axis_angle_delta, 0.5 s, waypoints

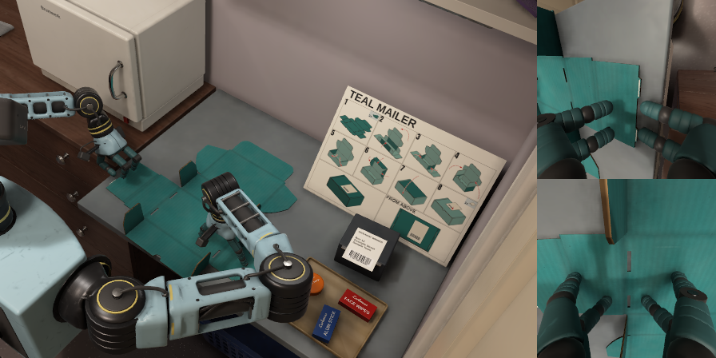R 471 -160 17, 15 0 -99, 4 100 0, 112, tips 19 -67 132, 19 66 132, -19 28 131, -19 -28 131. L 484 184 10, -2 -47 -88, 4 88 -47, 28, tips 19 22 109, 19 -22 109, -19 -22 109, -19 22 109. Base. Camera -191 -603 1139, 59 32 -74, 55 -83 9

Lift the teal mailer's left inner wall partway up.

right position: 0.0 -0.1 -1.2; rotation: -0.01 -0.98 -0.21 0.3; gripper: 10.2; thumb: 0.1 0.5 0.2; index: 0.0 -0.4 0.2; middle: 0.0 0.0 0.0; ring: 0.0 -0.1 0.0
left position: 0.1 -0.9 -0.9; rotation: 0.11 0.88 0.46 0.3; gripper: 2.8; thumb: 0.0 0.0 0.0; index: 0.0 0.0 0.0; middle: 0.0 0.0 0.0; ring: 0.0 0.0 0.0
base: 0.0 -0.1 0.0
